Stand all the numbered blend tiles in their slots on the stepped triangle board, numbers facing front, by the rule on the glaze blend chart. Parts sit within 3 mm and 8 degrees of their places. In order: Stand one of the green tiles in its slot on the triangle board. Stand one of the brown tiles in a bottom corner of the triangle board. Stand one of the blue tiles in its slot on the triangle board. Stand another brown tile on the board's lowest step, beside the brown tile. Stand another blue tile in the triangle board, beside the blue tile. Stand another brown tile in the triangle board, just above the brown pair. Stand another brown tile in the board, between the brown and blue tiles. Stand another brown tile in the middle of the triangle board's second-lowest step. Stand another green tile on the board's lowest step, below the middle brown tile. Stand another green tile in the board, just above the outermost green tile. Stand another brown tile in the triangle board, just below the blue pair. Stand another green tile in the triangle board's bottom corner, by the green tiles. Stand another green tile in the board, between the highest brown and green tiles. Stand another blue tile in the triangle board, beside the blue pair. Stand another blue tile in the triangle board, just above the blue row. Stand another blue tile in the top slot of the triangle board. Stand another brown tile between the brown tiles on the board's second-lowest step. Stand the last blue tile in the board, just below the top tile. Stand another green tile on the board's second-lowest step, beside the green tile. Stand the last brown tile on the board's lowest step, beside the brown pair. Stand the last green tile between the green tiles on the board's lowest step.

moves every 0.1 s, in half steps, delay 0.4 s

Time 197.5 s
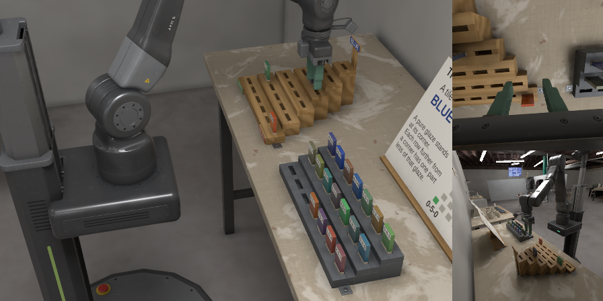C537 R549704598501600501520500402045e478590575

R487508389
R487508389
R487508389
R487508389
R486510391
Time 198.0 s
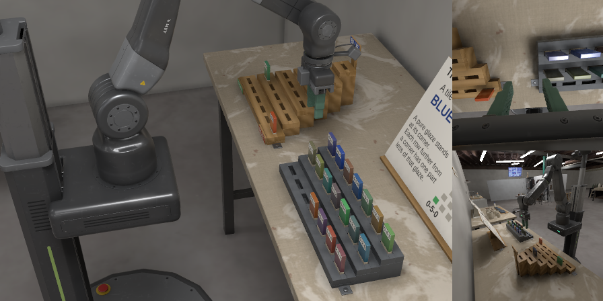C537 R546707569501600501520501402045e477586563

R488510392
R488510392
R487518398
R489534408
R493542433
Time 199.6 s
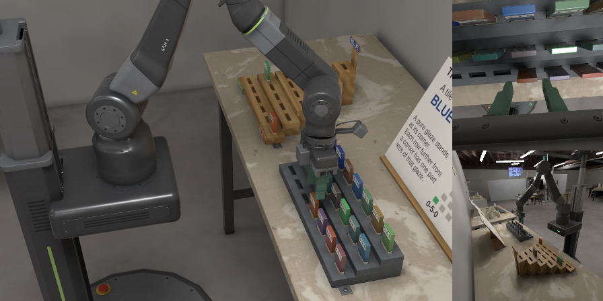C537 R540721513501600500520500402045e486591538

hold
R498510502500502500500
R498522500
R498534500
R498538500
R498534502
R498524502
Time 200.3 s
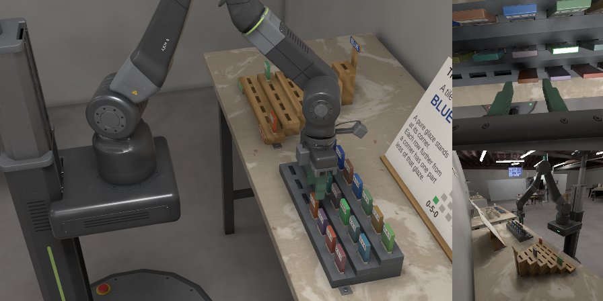C537 R540722513501600500519500402045e487591538

hold
R498502502
hold
R498498500500500500460
R498498500500500500460
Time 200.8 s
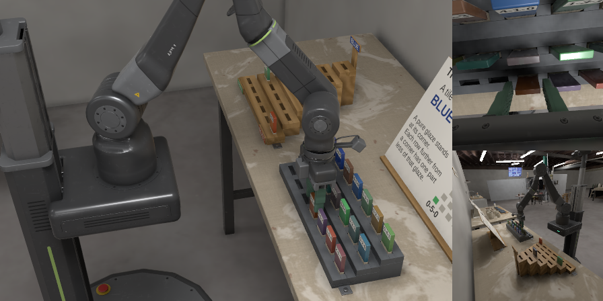C537 R540731513500600500519500402045e493596537

R498498502500500500460
hold
R498498502500500500465
hold
R498490500
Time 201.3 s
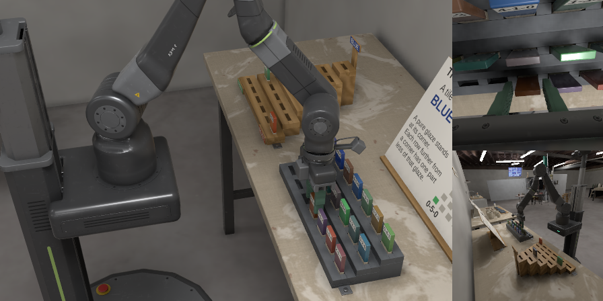C537 R540731513500600500519500402044e493596537

R498472500
R497450506
R495428513
R493426537
R484440572
R479462598
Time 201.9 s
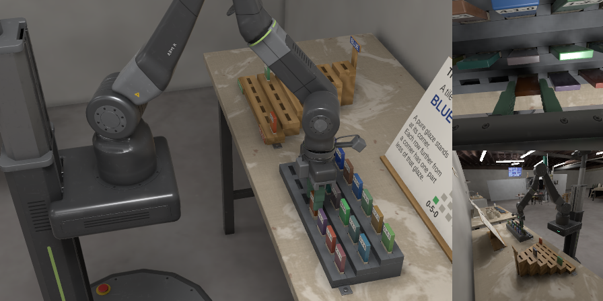C537 R540729513500600500519500402035e492595537

R477478608
R476486612
R476488612
R476488612
R476488612
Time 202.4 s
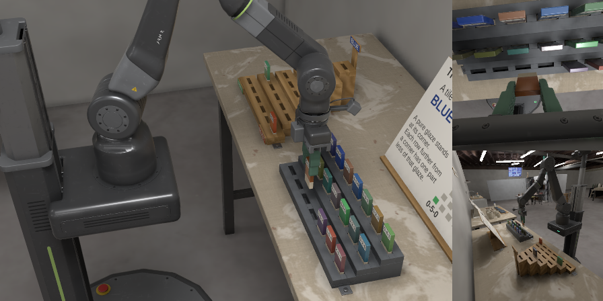C537 R537713527500600500519500402035e478586545

R476488612
R476488612
R476490612
R476490612
R478490612
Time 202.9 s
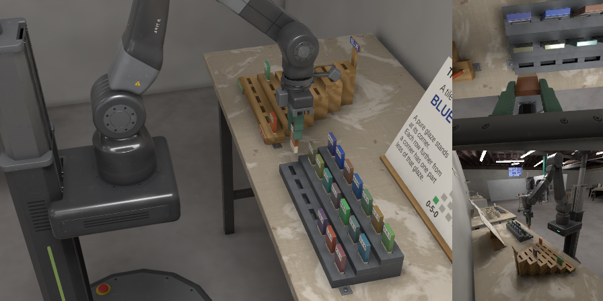C537 R532710553500600500519499402035e469582557

R478488612
R477498610
R477510608
R482534592
R488562563
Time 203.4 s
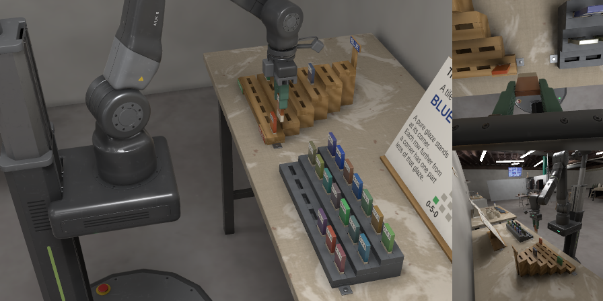C537 R525707586500600500519499402035e463582568

R494570533
R498556512
R500534500
R498514498
hold
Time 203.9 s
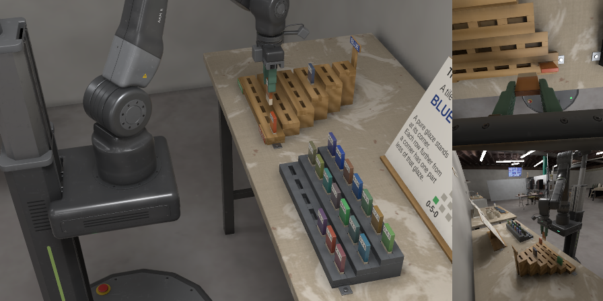C537 R520713611500600500519499402035e465586581

R498498498
hold
hold
hold
R499498496
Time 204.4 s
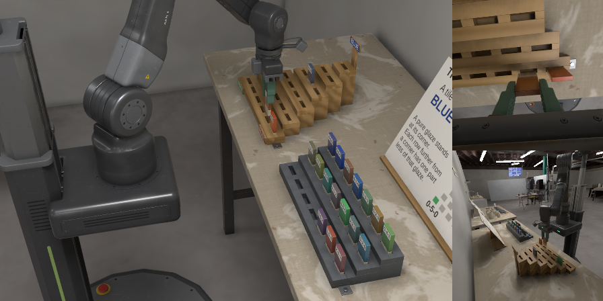C537 R520722613500600500519500402035e470590586

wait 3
R499510496
R499520496
R499524496
R498522498
R498522498
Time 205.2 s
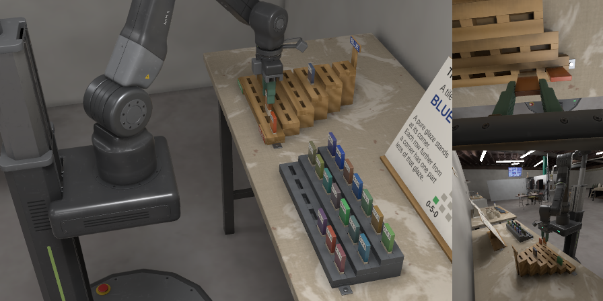C537 R520722612500600500519500402035e470590586

R498522500
R498520498
R500514498
hold
R498500498
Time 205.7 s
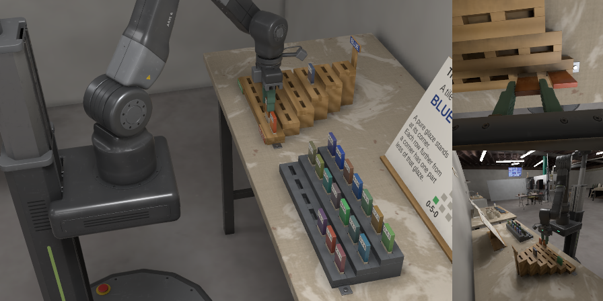C537 R520728612500600500519500402035e473593589

hold
hold
R498500498500500500510
hold
hold
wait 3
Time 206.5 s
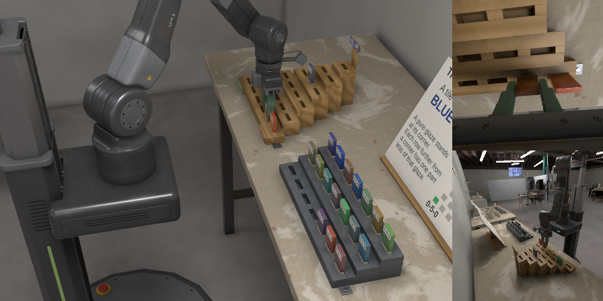C537 R520731612500600500519500402035e475594591

R498490498
R498474498
R499452496
R502430490
R506428469
R510442437
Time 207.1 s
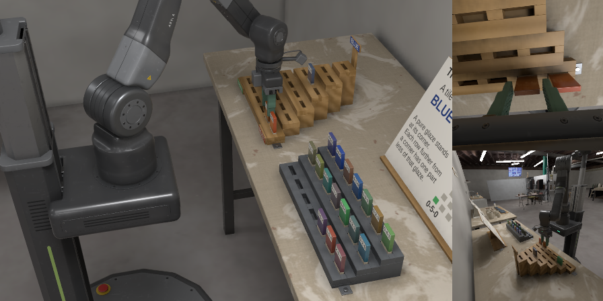C537 R520730612500600500519500402045e475594590

R515464411
R520484398
R521496392
R521498390
R519498390
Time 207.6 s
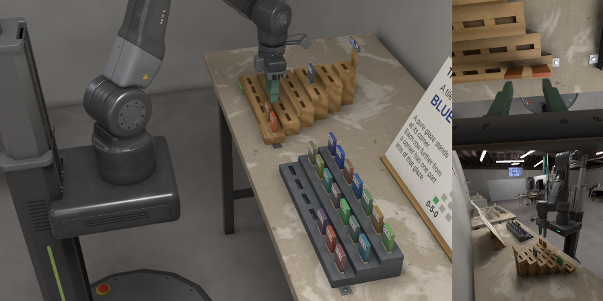C537 R522715603500600501519500402045e467586579

R519498392
R519498392
R521498392
R521498392
R521498392
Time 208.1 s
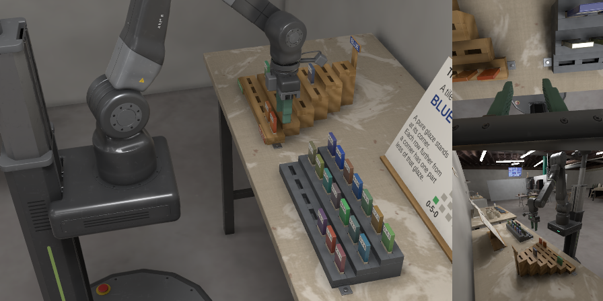C537 R528713574500600501519501402045e469584566

R521498390
R521498390
R521498392
R521498392
R521500392
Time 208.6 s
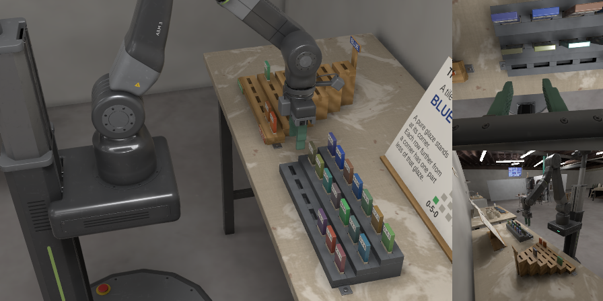C537 R533713546500600501519501402045e473584554

R519500392
R520508398
R517524410
R513536435
R504538466
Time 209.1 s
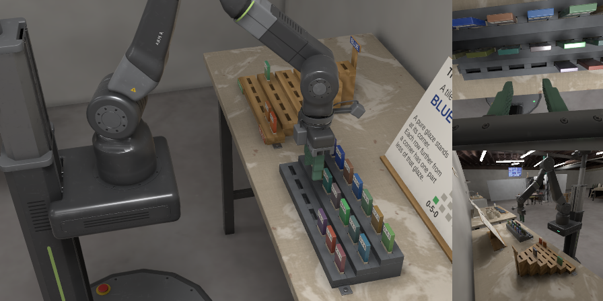C537 R539712517500600501519501402045e479587542

R500528490
hold
hold
R498498502
hold
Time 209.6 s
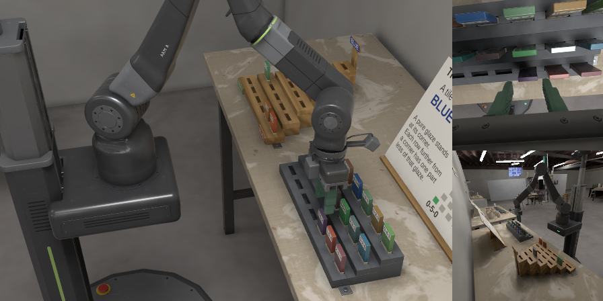C537 R543720499500600501519501402045e488593531

hold
hold
R497498504
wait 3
R498510502
R500522502
